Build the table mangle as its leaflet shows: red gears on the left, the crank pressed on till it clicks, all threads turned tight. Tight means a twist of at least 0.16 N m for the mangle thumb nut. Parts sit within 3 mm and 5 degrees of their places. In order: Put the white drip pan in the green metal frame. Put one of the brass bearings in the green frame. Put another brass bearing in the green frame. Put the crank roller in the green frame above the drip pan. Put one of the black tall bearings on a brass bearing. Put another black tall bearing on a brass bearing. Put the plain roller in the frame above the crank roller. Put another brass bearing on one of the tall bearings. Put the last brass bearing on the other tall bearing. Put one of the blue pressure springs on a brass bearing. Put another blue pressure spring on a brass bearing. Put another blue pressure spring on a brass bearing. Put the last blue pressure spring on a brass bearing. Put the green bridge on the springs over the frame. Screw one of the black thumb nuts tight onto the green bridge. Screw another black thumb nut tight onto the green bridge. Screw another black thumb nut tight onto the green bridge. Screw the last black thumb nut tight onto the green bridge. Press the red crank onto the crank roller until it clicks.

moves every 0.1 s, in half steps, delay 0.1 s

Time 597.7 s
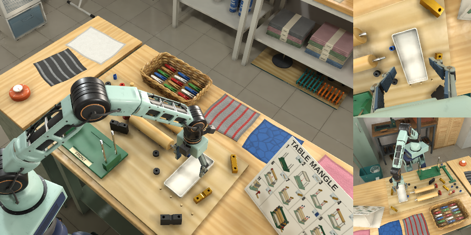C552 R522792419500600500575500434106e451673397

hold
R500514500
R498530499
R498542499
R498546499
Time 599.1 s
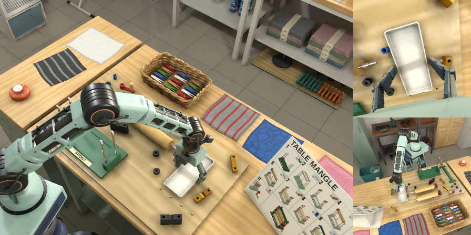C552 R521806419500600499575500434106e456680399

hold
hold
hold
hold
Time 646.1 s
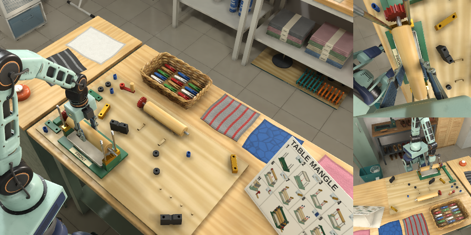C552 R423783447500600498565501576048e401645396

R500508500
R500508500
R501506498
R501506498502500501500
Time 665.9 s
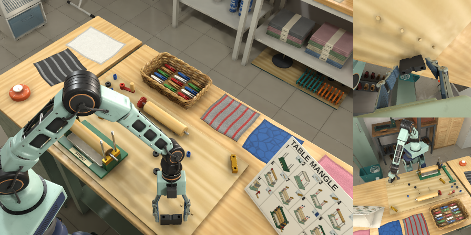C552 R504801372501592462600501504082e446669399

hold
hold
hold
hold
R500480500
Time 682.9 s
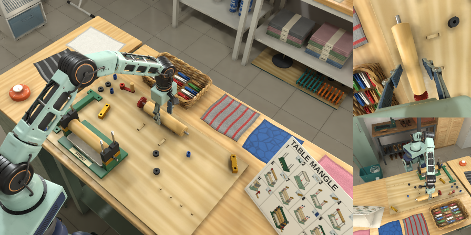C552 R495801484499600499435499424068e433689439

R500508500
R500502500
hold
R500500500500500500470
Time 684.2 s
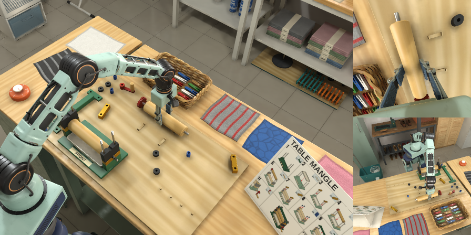C552 R495803484499600499435499424048e433689440

R485426493
R470408484
R451404477
R435410468
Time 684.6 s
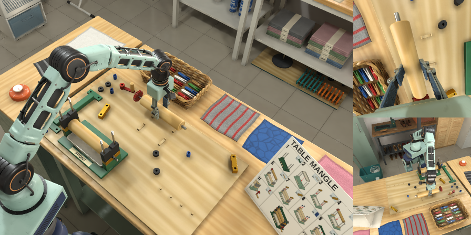C552 R489785481500600500435499424048e425675434

R427422463
R422426463
R420430462
R419434461
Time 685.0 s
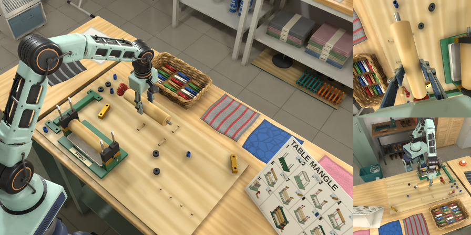C552 R475771474500600500435500424048e415663427

R414436460
R415440458
R412442456
R411446458
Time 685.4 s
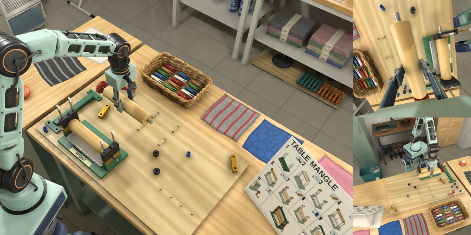C552 R454756464500600499435500424048e398647407

R409450457
R407456456
R411464458
R416472461
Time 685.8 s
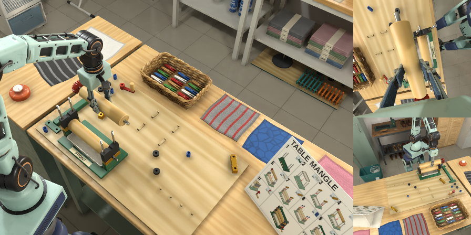C552 R434747454500600499436500424048e390641387

R429490467
R442504472
R465514484
R486516496
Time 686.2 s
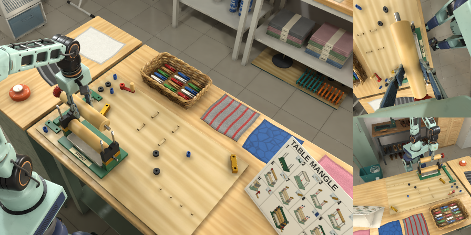C552 R422748448500600499436499424048e388641376

R497510501
hold
R499496497502500501500
hold
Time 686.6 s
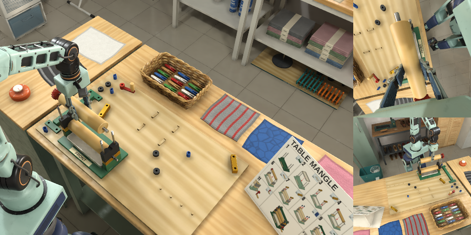C552 R422749448499600499436499424048e388641377

hold
hold
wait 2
R500512500
R500528500
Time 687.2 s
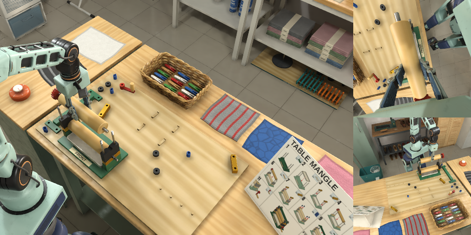C552 R422749448499600499436499424048e388641377

R500542500
R500550500
R500550500
R500542500
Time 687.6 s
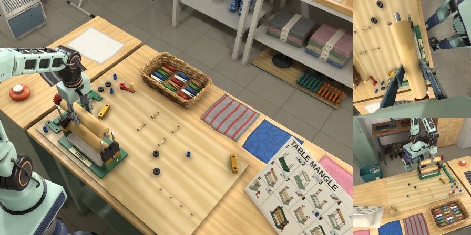C552 R422758448499600499436499424048e388641382

R500532500
R500526500
R499516502
R500510500
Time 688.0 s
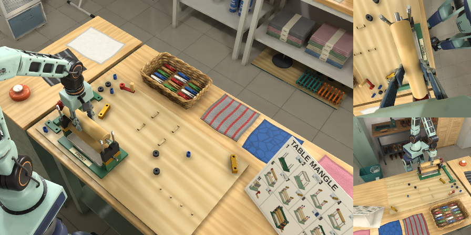C552 R422768448499600499435499424048e389642389

hold
R498498499
hold
hold
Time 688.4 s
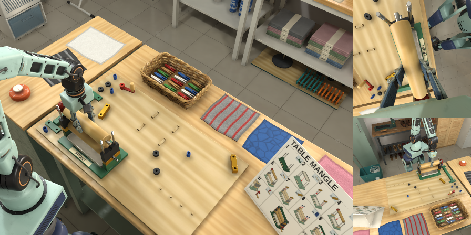C552 R422769448499600499435499424048e389642390

hold
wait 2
R501500498
R501504498
R501506498
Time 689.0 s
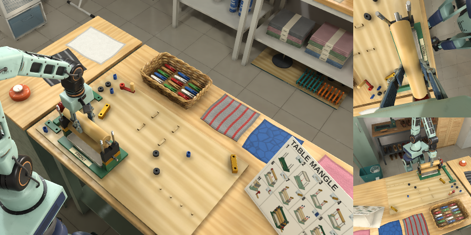C552 R422770448499600499436499424048e390642390

R500506500
R500506500
R500506500
R500508500
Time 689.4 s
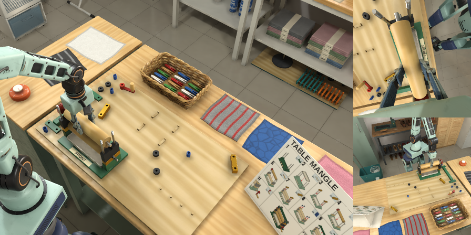C552 R422772448499600499435499424048e390642392

R500508500
R500506500
R500506500
R500506500
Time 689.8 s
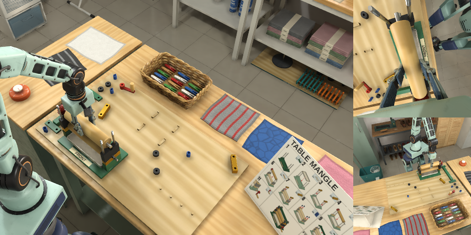C552 R422774448499600499435499424048e390642393

R500506500
R500506500
R500508500
R500508500
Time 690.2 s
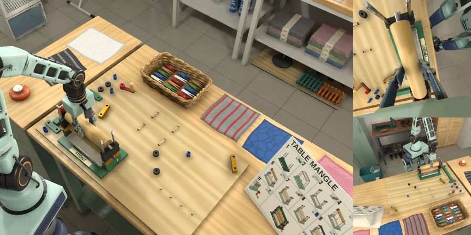C552 R422776448499600499435499424048e390643395

R501506498
R500506500
R500506500
R499506502
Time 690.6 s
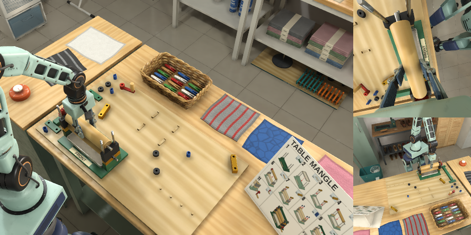C552 R422778448499600499435499424048e391643397

R500498500
hold
hold
hold
hold
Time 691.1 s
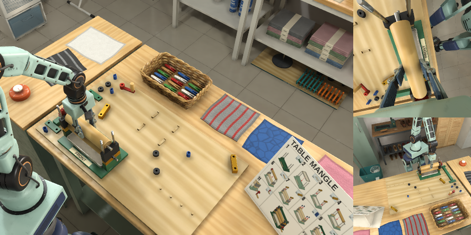C552 R422778448499600499435499424048e391643397

hold
R502500501500500500514
hold
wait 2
R498500499
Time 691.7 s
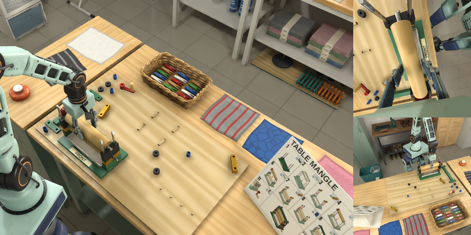C552 R422778448499600499435499424063e391643397

hold
hold
hold
R500480500
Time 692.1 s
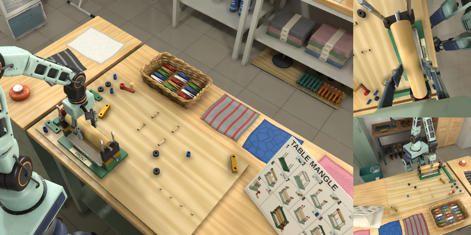C552 R422778448499600499435499424062e391643397

R500458500
R500438500
R501432505502500501530
R506444525504496505500
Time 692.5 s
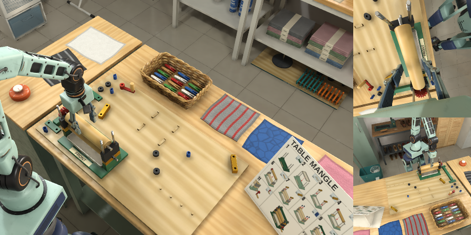C552 R422766449499600500436499424063e389641387

R510464550507490509500
R515496576510484515500
R520520596512480519500
R522538599514480520500
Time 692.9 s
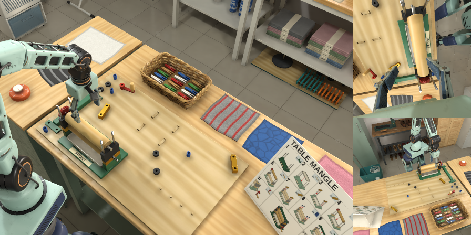C552 R425763464488599506444498417092e392644399

R520550596514480520500
R516560589512482519500
R517570585510484518500
R513576571510486515500
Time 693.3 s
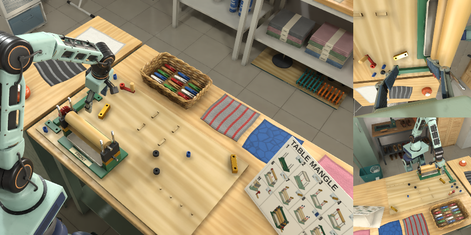C552 R429776484473596511456498410092e404655421

R513578557509488512500
R508570537507492509500
R504560524504496505500
R500544512503500502500
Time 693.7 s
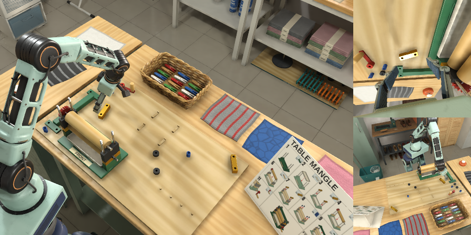C552 R430789492465593512463498407092e412665431

R501530503
R500514500
R500504500
hold
